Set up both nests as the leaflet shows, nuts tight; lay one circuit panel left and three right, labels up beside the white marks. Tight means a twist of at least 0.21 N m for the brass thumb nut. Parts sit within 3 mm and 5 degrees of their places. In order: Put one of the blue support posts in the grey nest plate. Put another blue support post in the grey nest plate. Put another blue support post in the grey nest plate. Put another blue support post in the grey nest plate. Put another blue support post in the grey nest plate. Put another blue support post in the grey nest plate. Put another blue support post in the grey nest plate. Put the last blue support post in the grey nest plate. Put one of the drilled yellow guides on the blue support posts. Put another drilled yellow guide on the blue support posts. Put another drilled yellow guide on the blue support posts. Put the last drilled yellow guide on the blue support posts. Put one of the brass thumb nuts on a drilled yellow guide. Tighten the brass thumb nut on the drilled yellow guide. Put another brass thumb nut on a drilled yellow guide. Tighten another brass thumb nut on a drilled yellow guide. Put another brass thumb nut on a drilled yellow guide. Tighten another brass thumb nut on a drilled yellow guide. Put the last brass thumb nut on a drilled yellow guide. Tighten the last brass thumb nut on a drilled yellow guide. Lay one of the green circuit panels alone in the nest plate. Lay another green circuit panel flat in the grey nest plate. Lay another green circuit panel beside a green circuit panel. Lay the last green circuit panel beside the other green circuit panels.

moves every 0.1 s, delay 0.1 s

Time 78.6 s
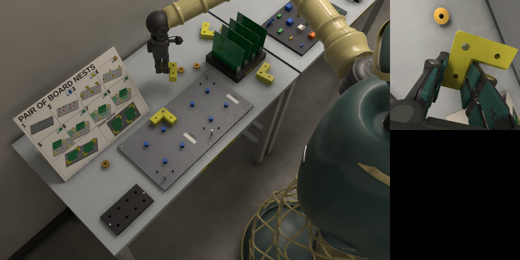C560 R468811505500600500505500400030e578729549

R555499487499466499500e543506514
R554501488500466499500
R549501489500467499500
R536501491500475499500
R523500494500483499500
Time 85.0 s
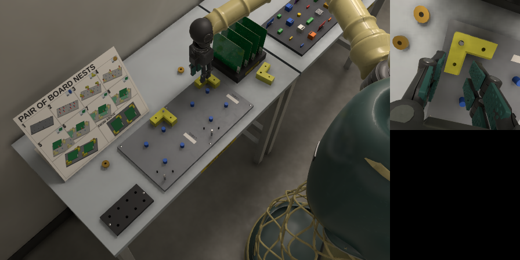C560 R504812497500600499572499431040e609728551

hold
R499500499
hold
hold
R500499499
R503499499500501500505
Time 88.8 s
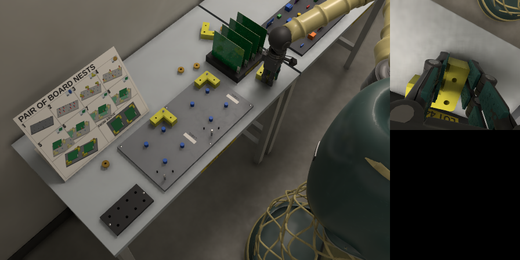C560 R576828503500600499444499417030e683738547

R499480499
R498468497
R495461494500499500500
R489467488500492499500
R482479481500483499500
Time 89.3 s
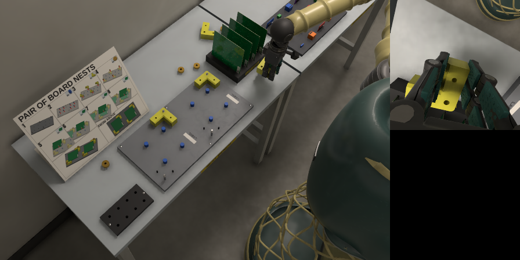C560 R575816502500600499445499417030e686737546

R469490470500473499500
R460497460500466500500e429489517
R455499454500462500500e418491514
R456500453500462501500
R456499453500462501500
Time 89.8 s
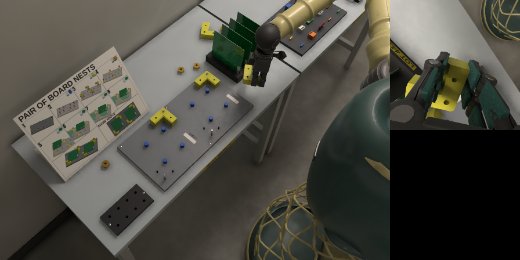C560 R558810486501600500493500400030e655732554

R456500454499462501500
R457500456499461500500e423492491
R460499459500462500500e430495488
R470499469500471501500e450497489
R481500479499482501500e470500492
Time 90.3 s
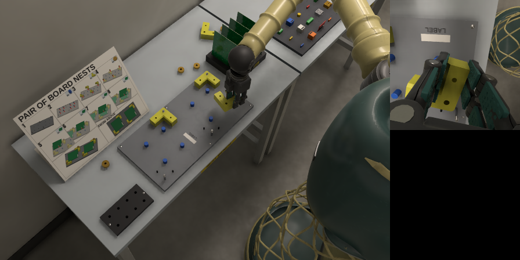C560 R535810463502600500560499420030e612728551

R489502487499491501500e483502495
R491503492e487501496
R494503495
hold
hold
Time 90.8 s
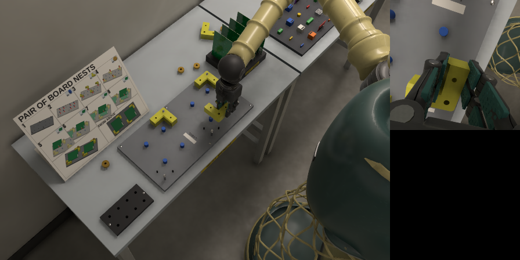C560 R528811455501600500573499432030e600728548

hold
hold
hold
R496500493
R493500486
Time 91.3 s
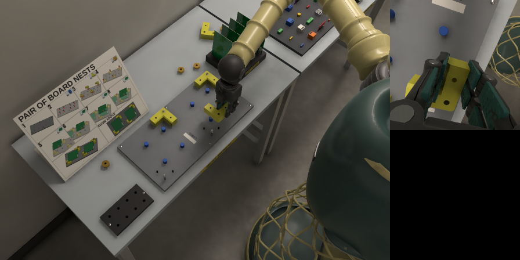C560 R528812455501600500573499432030e600728548

R489501479
R487501476e471502488
R490502480
R494504488
R497506495
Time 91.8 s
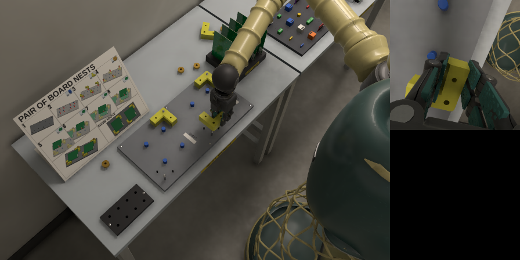C560 R523812446501600500573499432030e588728544

R499507498
R500508500
R500510500
R500513500
R500515500e497510501
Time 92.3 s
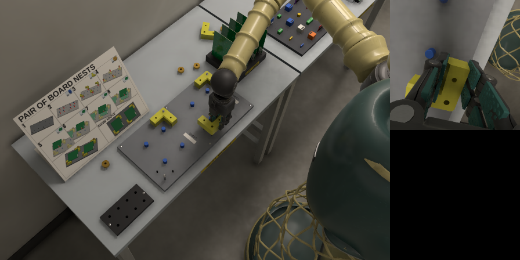C560 R522817445501600500573499432030e586729543

R500514500e499509500
R500511500e499508499
R500510500
R500507500
R500504499
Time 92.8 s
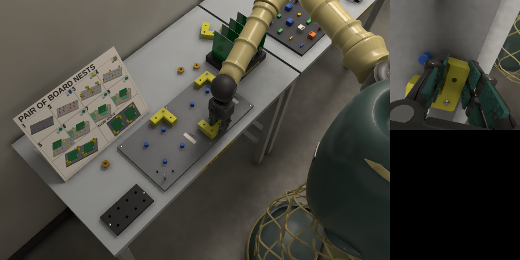C560 R522824445501600500573499432030e585734542

hold
hold
hold
R500501500500500500514
R500501500500500500510
hold
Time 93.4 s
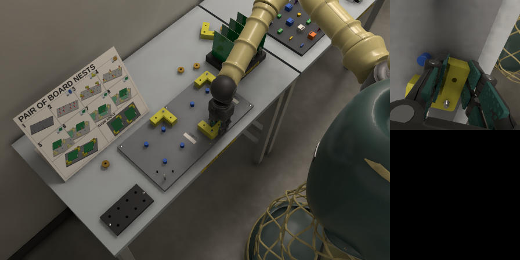C560 R522825445501600499573499432030e585734542

hold
R500495500
R500486500
R498476503500502500500
R495469508500504500500e509485504
